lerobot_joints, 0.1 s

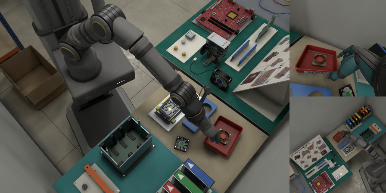R joints -35 37 -13 84 9 19 29, 588 276 75, 1 31 -95, 100 -3 1, 39, tips 13 4 104, 12 75 105, 6 36 63. Torso joints 466. Base. Camera 774 -67 924, -44 22 -87, 49 87 -3
{"j1.pos": -35.4, "j2.pos": 37.3, "j3.pos": -12.6, "j4.pos": 83.7, "j5.pos": 8.6, "j6.pos": 19.1, "j7.pos": 28.5, "grip.pos": 49, "thumb_x.pos": 12.6, "thumb_y.pos": 3.8, "thumb_z.pos": 104.4, "index_x.pos": 12.2, "index_y.pos": 75.0, "index_z.pos": 105.5, "middle_x.pos": 5.6, "middle_y.pos": 36.4, "middle_z.pos": 62.5, "t1.pos": 466.3, "forward.pos": 0.0, "left.pos": 0.0, "turn_left.pos": 0.0}

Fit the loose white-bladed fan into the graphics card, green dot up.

{"j1.pos": -49.1, "j2.pos": 35.7, "j3.pos": -28.7, "j4.pos": 90.6, "j5.pos": 6.0, "j6.pos": 18.0, "j7.pos": 46.1, "grip.pos": 49, "thumb_x.pos": 12.5, "thumb_y.pos": 4.0, "thumb_z.pos": 104.4, "index_x.pos": 12.3, "index_y.pos": 75.2, "index_z.pos": 105.5, "middle_x.pos": 5.6, "middle_y.pos": 36.4, "middle_z.pos": 62.6, "t1.pos": 466.3, "forward.pos": -0.1, "left.pos": -0.1, "turn_left.pos": 0.0}
